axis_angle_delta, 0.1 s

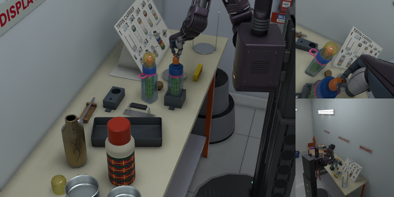R 350 -74 1089, -1 -1 -100, 67 -74 0, 2, tips 14 28 104, 13 47 105, 6 37 53, -8 35 47, -18 35 43. Base. Camera 350 1485 2030, 6 -80 -60, -100 -7 -1

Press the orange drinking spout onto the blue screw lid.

position: -0.1 0.0 -0.8; gripper: 0.0; thumb: 0.2 1.2 -0.4; index: 0.2 -1.1 -0.4; middle: 0.0 -0.1 0.0; ring: 0.0 0.0 0.0; little: 0.0 0.0 0.0
base: 0.0 0.0 0.0
